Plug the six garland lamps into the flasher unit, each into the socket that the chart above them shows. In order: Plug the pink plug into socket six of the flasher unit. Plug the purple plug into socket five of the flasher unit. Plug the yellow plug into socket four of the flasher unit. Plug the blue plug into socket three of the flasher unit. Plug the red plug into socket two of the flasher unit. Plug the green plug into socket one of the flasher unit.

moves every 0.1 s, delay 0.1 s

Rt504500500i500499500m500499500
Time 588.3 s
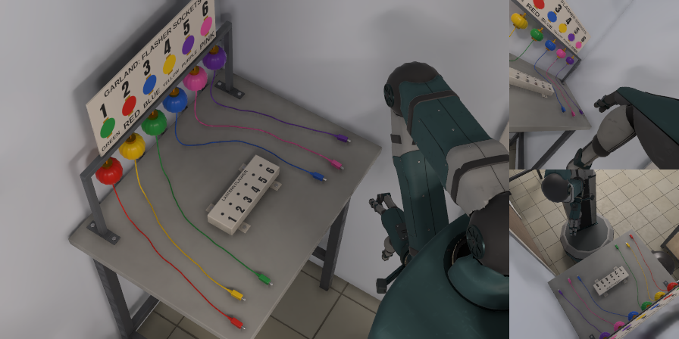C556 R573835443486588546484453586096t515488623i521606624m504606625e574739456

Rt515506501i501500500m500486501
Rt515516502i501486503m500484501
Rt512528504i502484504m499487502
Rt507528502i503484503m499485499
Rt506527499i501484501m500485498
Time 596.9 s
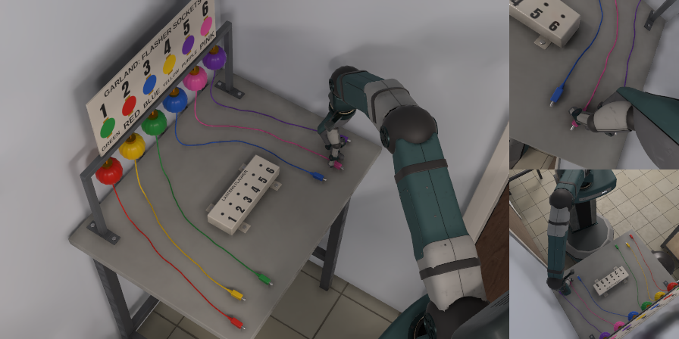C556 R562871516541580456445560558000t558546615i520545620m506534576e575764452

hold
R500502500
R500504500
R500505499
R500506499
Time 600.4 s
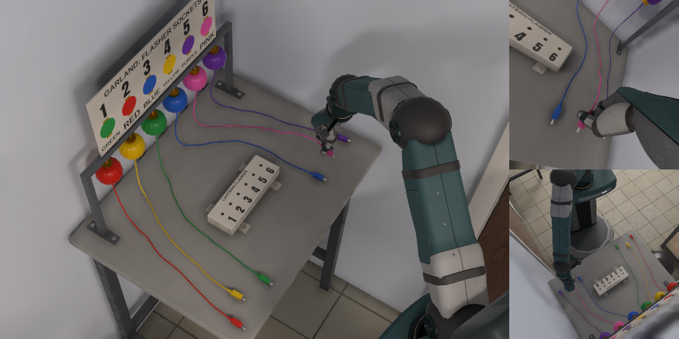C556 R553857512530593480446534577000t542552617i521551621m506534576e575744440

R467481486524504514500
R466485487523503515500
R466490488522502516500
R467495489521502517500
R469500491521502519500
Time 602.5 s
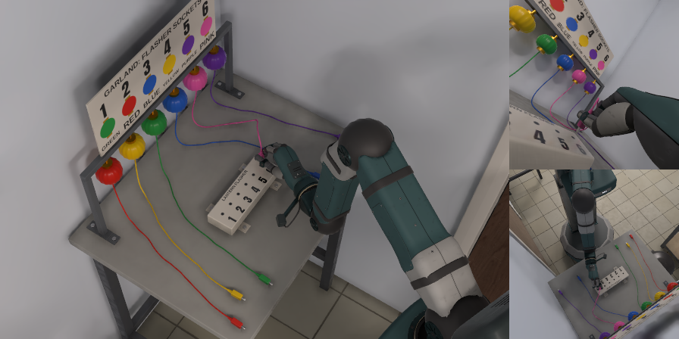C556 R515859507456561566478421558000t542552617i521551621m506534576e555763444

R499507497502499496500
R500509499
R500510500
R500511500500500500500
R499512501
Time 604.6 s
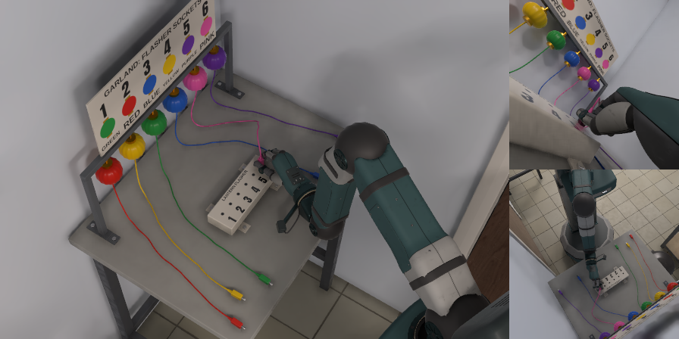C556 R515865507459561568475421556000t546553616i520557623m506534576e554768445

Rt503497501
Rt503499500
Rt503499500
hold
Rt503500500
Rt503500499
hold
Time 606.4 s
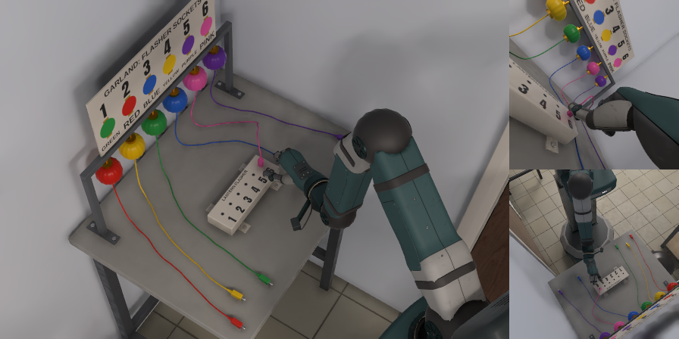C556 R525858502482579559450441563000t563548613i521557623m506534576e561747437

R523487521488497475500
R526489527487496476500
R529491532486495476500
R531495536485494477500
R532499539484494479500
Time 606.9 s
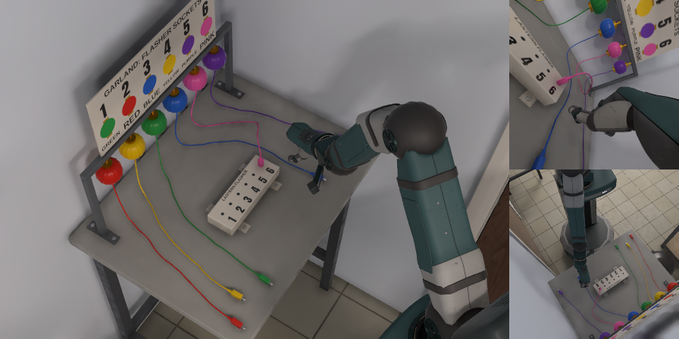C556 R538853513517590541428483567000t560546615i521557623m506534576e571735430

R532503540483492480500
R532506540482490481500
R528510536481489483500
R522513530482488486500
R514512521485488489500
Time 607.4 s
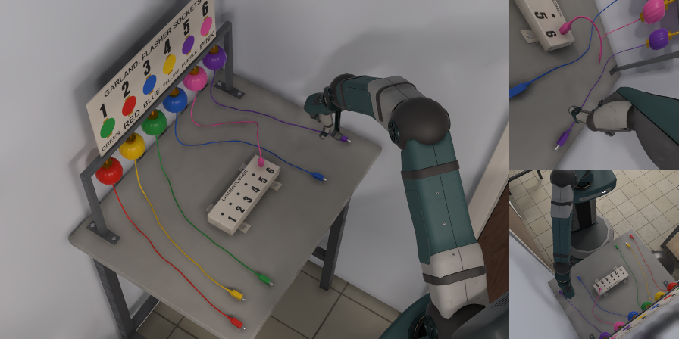C556 R555855532544588518420530552000t560546615i521557623m506534576e575746442

R508511512488489492500
R504508506491492495500
R501506503495495497500
R500502501498497499500
hold
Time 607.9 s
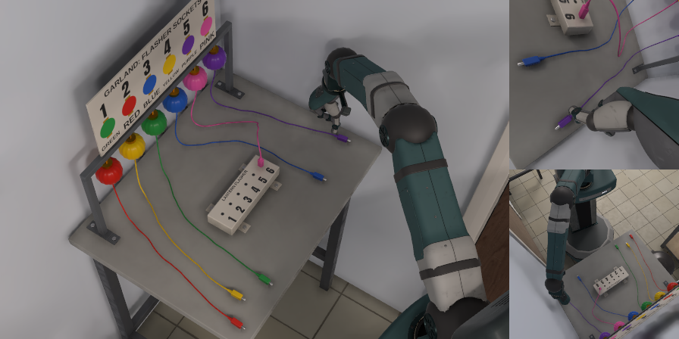C556 R559860538554584509418549530000t560546615i521557623m506534576e574762451

R500500500500500500500
hold
hold
Rt497500501i500489497
Rt500500499
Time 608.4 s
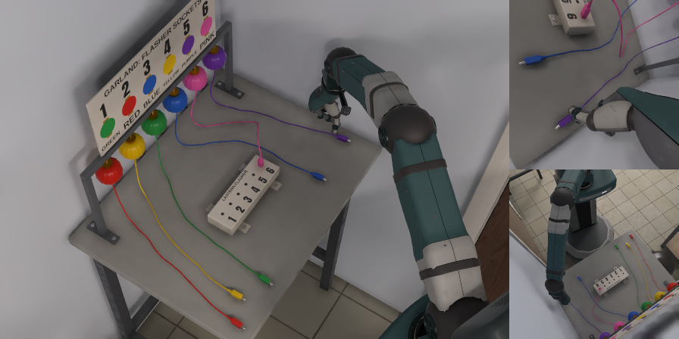C556 R559860538554584510418549529000t560546615i521557623m506534576e574762451

Ri499490497
Rt501500499
Rt500501500
hold
hold
hold
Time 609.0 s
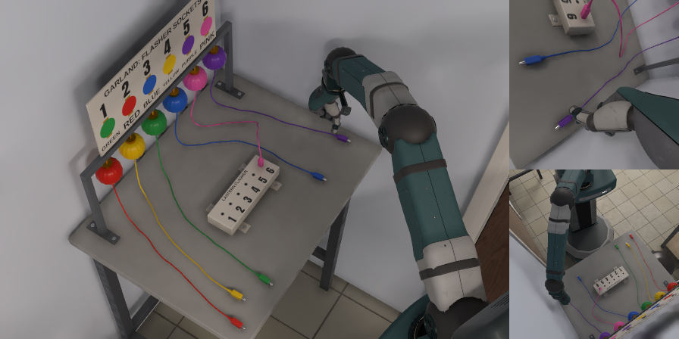C556 R559860538554584510418549529000t559547614i520545620m506534576e574762451

Rt500499500
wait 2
R505506499498501500500
R510513498497502499500
R511520497495502499500t500501500
R508523497494501499500
R505521499495501499500
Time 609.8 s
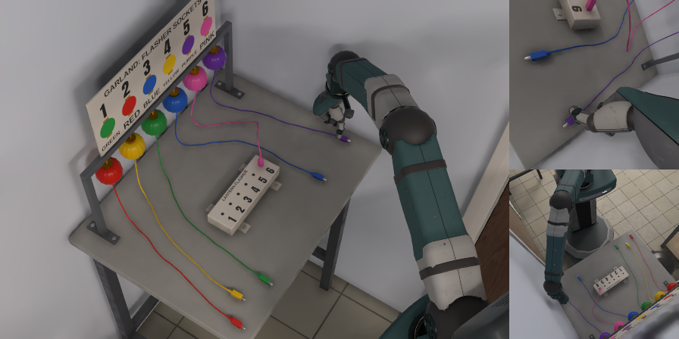C556 R563866537555583504419552528000t559546614i520545620m506534576e575766453

R504516501
R502510501
R501507500500500500500t500499500
R499504498499502500500
R498504496497505500500t500498500
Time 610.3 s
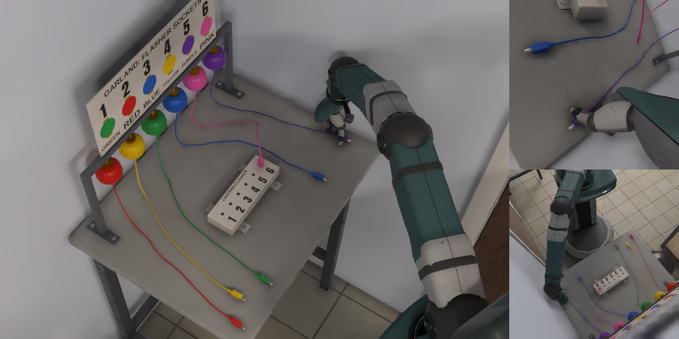C556 R564872537556583500420554527000t559546614i520545620m506534576e576773455

R497504493495507500500t501495501
R496504491495508500500t501494501
R496502490495509500500t501494501
R496501490494509500500t501496500i501502500
R496500491494509499500t500505499i501504501
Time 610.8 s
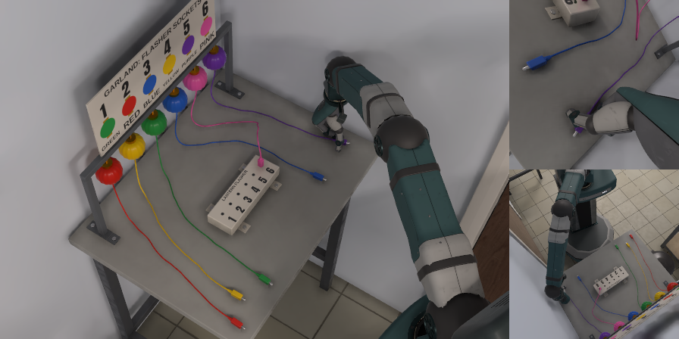C556 R562873532555582485424556533000t560539616i520544619m506534576e575776456

R495501491494509499500t499508498i502504500
R496500492495508499500t499508498i501505501
R497501494496505499500i501504502
R499501497498503500500t500502500i500504503
Rt500501500i499500502
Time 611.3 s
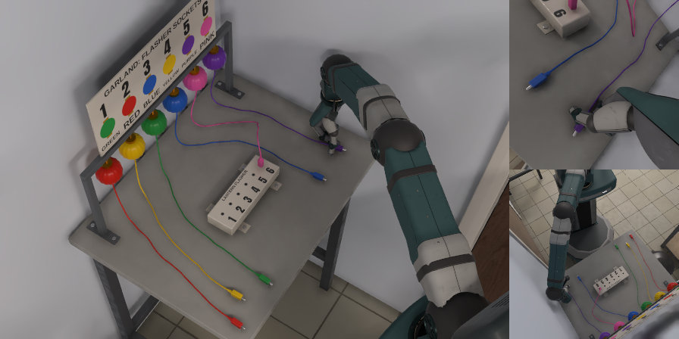C556 R560873528553580472430560538000t559546614i521546619m506534576e574779456

R500501499500500500500i499498501
Ri499498501
Ri499499500
R501499500
R500493501i500503500
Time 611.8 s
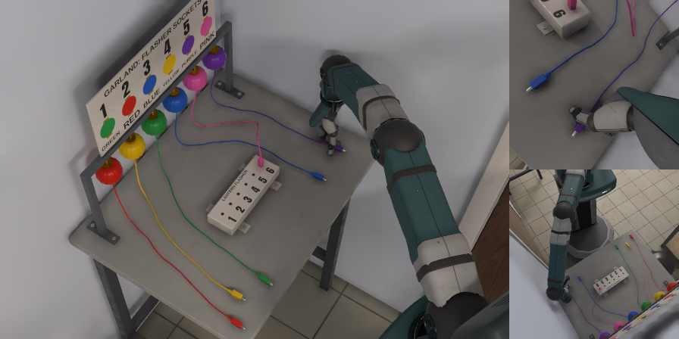C556 R560873528553580471430560538000t559547614i519544620m506534576e574779456

R500486502501498500500i501501499
R499482503505494501500
R499482505508490502500
R499483507510489502500
R499485510510489501500
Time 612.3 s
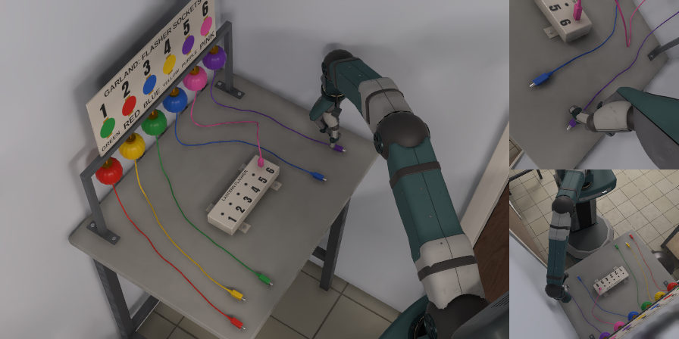C556 R560866530554583483425556536000t559547614i520545619m506534576e574771454

R499487512510488501500
R499488514510489500500
R500491512508491500500
R500495509506494500500
R500497505
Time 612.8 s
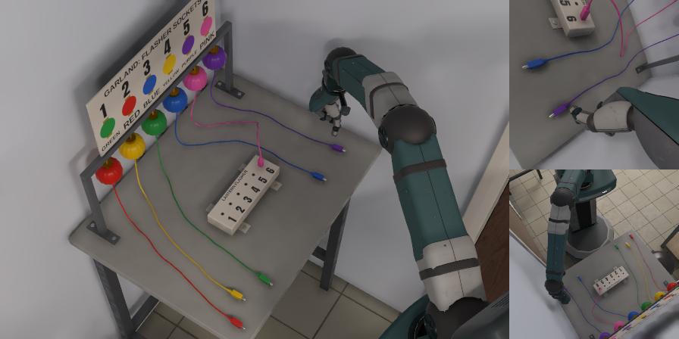C556 R560860537554584507419550530000t559547614i520545619m506534576e574763451

hold
hold
hold
R501503494497504500500
R503506487494508500500
R504508485492511500500
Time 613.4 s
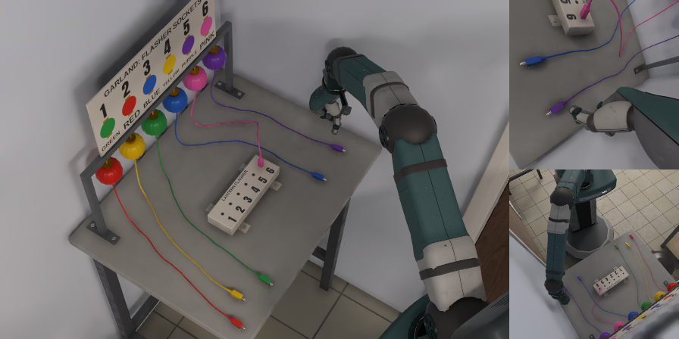C556 R560860537554584507419550531000t559547614i520545619m506534576e575762451

R504509486491512500500
R503511489491513500500
R503513492491514499500
R503514494491514499500
R502515495492512499500
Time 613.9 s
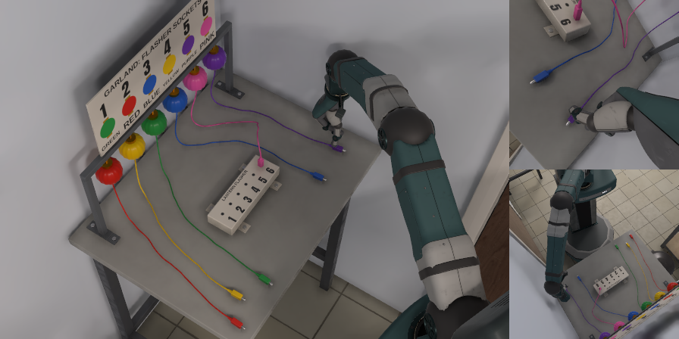C556 R562865530553583482427555540000t559547614i520545619m506534576e575768453

R501515498495508499500
R501514500
R501511501
R501507500
hold
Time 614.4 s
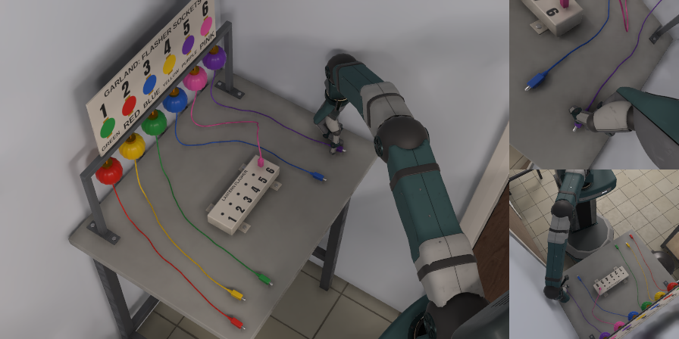C556 R562872528551581469432559544000t559547614i520545619m506534576e575777456

R500501500
Ri500501501
hold
Rt488504502
Rt481506503i500502501
Rt481505503
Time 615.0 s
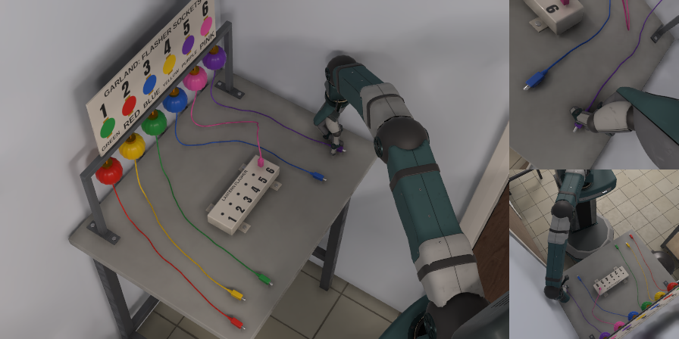C556 R562873528551581469432559544000t551548616i520545620m506534576e575777456

Rt482505502
Rt482505501i500499500
Rt482504501i500498499
Rt482504501i500496498
Rt482505500i500494497
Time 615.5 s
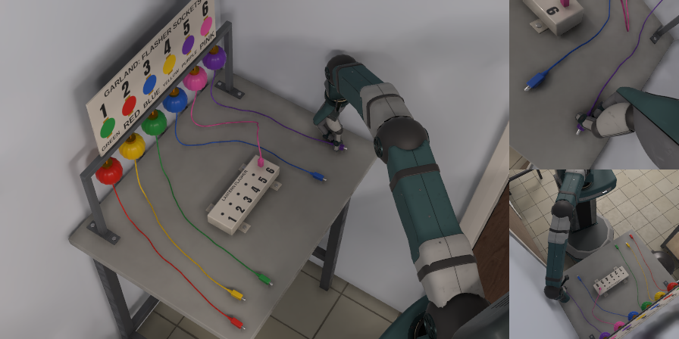C556 R562873528551581469432559544000t542547618i520547621m506534576e575777456

Rt482509498i500493496
Rt483513496i500493495
Rt484517493
hold
hold
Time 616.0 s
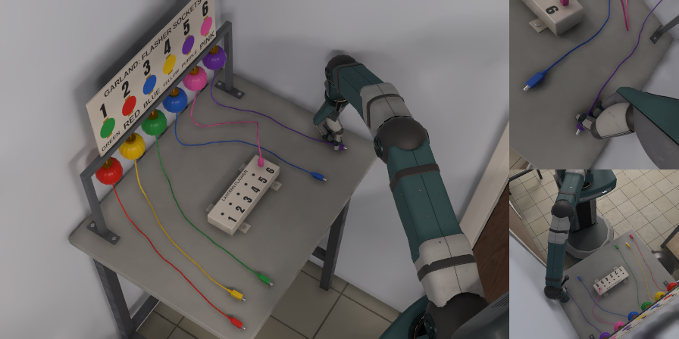C556 R562873528551581469432559544000t543548617i522546619m506534576e575777456

R499494499
R497486497501500500500
R494476494507503502500
R489471490513506504500
R482468483519508506500
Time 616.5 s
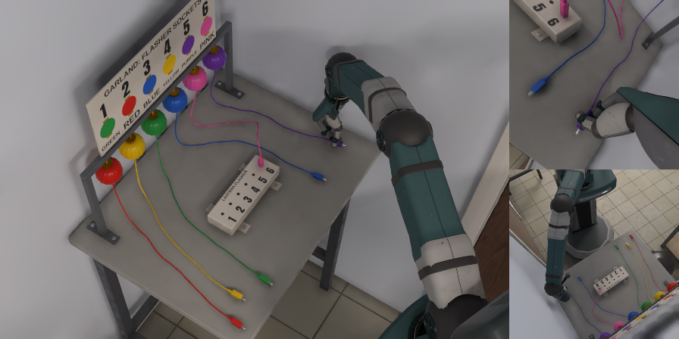C556 R561866527548583473433555550000t544549617i522546619m506534576e575769454

R475468476522509509500
R468470471524509512500
R464474469524507514500
R462480468523506516500
R461486469521505518500
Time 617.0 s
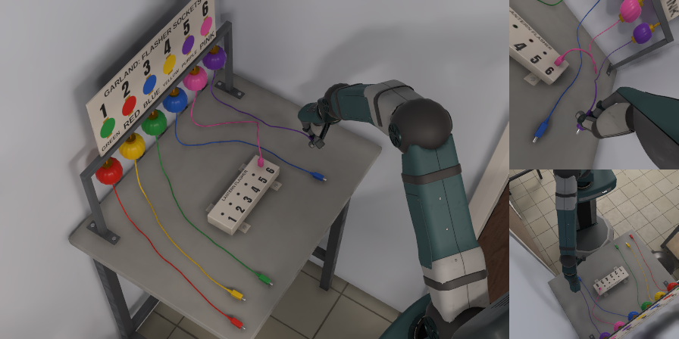C556 R545851515528596505435515574000t544549617i522547619m506534576e573738434

R462491471520504519500
R463495474519503520500
R466500478518502522500
R469504482518502523500
R472509486517502524500
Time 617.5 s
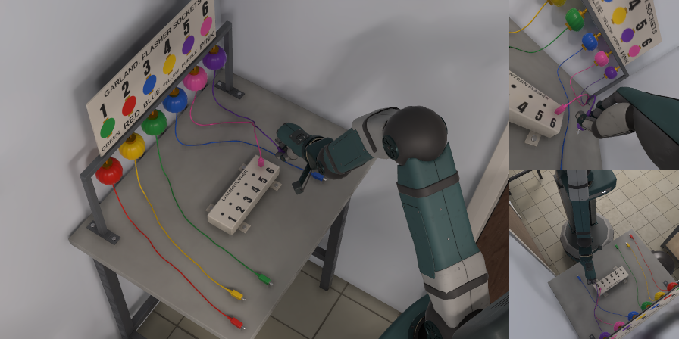C556 R525848503494592538443466575000t544549617i522547619m506534576e568731424

R476512489516501524500
R481515492515501524500
R484518495514501524500
R488518498512500521500
R491517501509500516500
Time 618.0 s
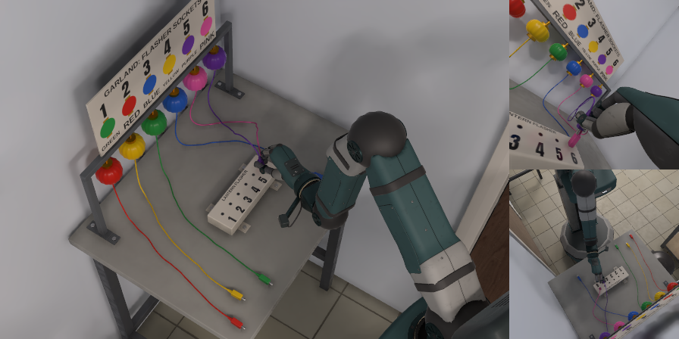C556 R514853499460569560468428561000t544549617i522546619m506534576e557748435

R492517503505499509500
R493515504
R495510503
hold
R500501500
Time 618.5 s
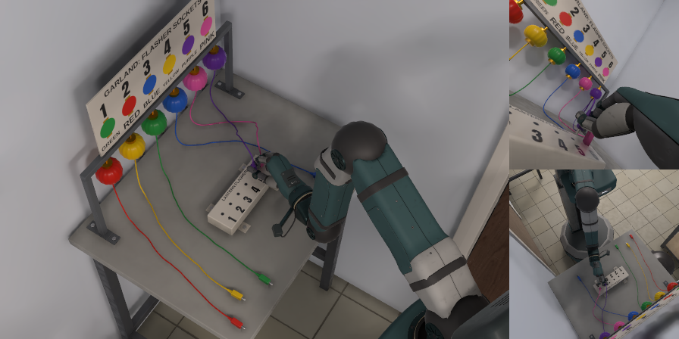C556 R510859500452560564476421557000t544549617i522546619m506534576e552762442

hold
hold
R500502501501500500500
R500504502
R500507502
R500509500
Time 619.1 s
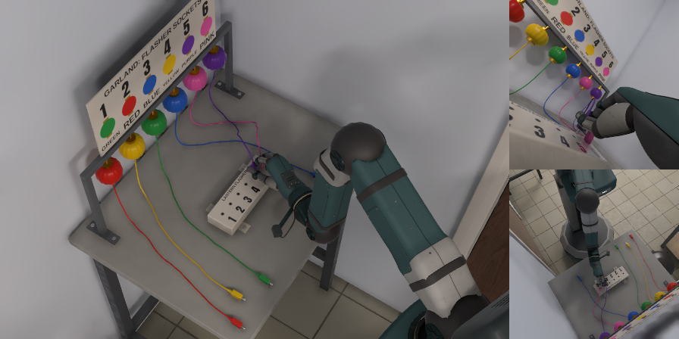C556 R510860501453560565476421556000t544549617i522546619m506534576e552764442

R500510500
R500511500
R500513501
R500514501
R500512502
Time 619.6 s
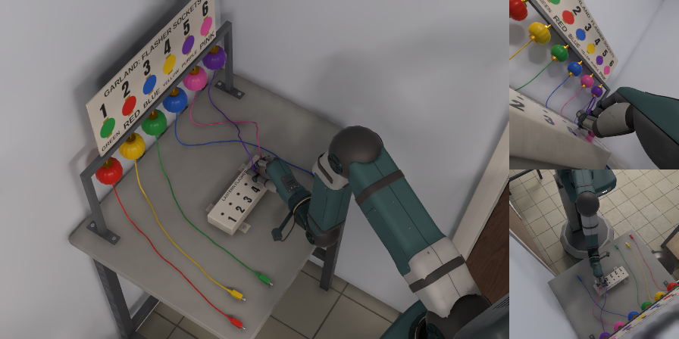C556 R510864500452559565477420556000t544551616i522548620m506534576e551768443

Rt490503501i498495500
R499508502i498493499
Rt490501501i498493499
Rt497499502i500498499
R501502503t498499501i500499499
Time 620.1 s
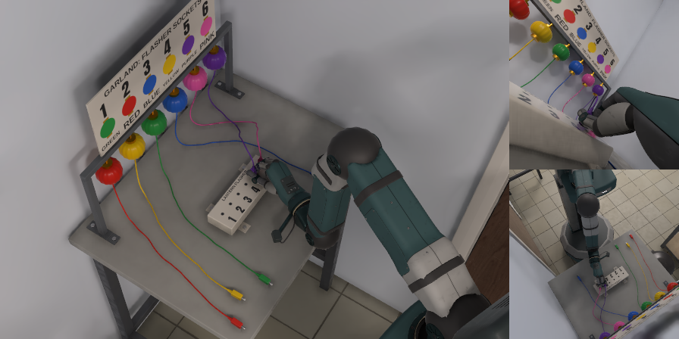C556 R510865500452559565477420556000t544553614i520549622m506534576e551769444

R502500504t497499501
Rt496499502
Rt495499501
R501500502t495501501
hold
Rt502496502
Rt501496502
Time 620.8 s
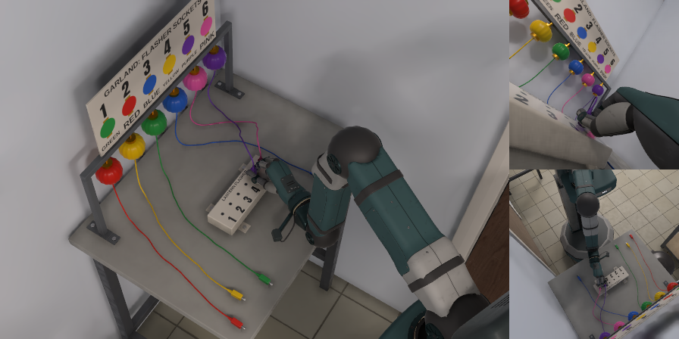C556 R510865501453560565476421556000t545552614i521549621m506534576e551768444

hold
Rt501496502
R501501501500500500500t502497501
Rt503497500
hold
Rt503499499
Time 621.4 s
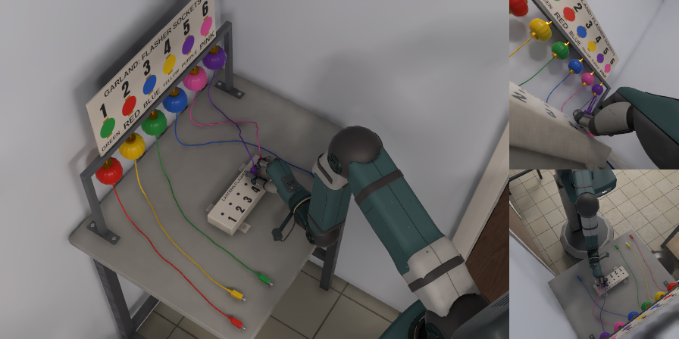C556 R511865501453560565476421556000t550547616i521548621m506534576e551769444

Rt500501500
Rt500501500
Rt500501500
Rt500501500
hold
R501499499t502499501
R504499494
R508498488499500499500
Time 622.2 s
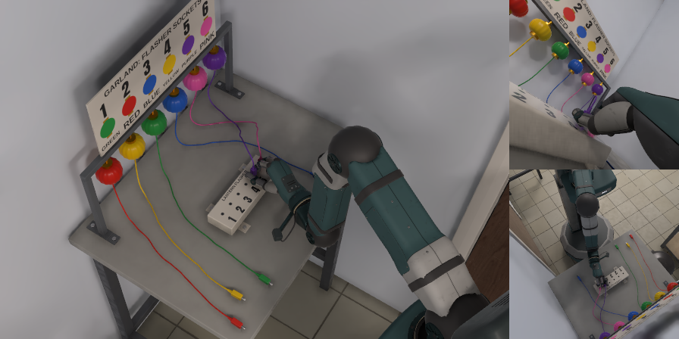C556 R511865501453560565476421556000t552547616i521548621m506534576e551768444

R510494482495500497500t501499500
R510490478491499494500t501499500
R506486473485498491500t501500500
R501484469480497488500t502500499
R496484463479495486500i500501500
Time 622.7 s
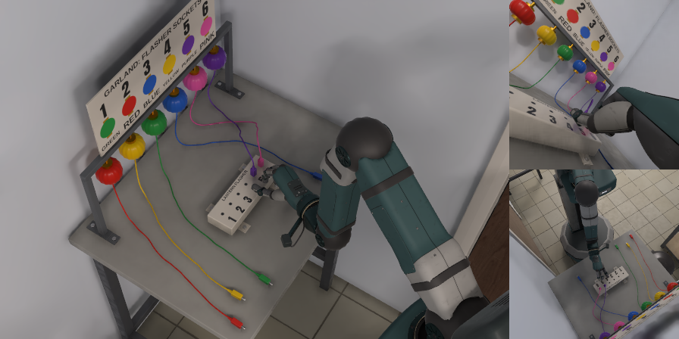C556 R515861489459574553468434567000t554546616i521548621m506534576e553756439

R491485458479493485500t502500499
R486487454479491485500
R482489450480490484500t502501499
R479493448481488484500
R477496446482487484500
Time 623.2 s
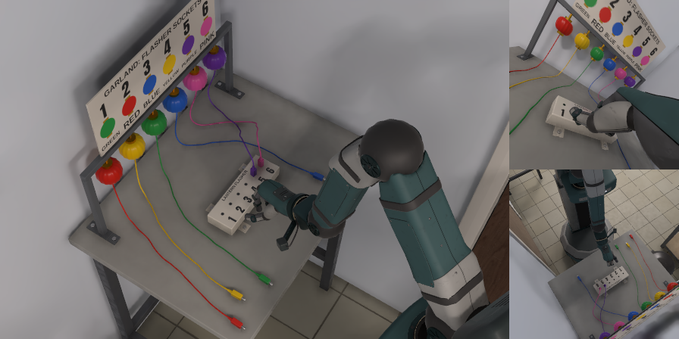C556 R510855465477596517444473578000t557546615i521549621m506534576e558730417

R475499447483487484500
R474502448484486483500
R474506451485487482500
R475509456485488481500
R480510468487491483500
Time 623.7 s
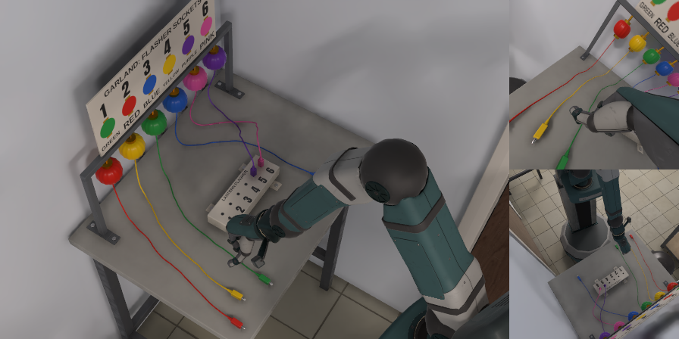C556 R500856438507599487425514565000t558547614i521549621m506534576e556724403

R486510479490494486500
R492509489493497490500
R495507495496499494500
R497503498498500497500
R499501499
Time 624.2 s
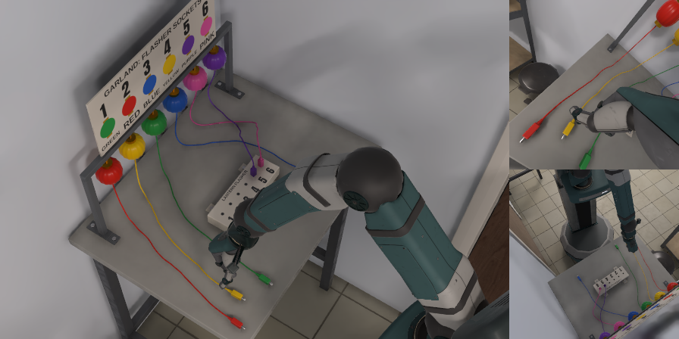C556 R496861430528593475426537556000t558547614i521549621m506534576e548729403

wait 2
Rt496499502i500496498
Rt500499500
hold
Rt501500500
hold
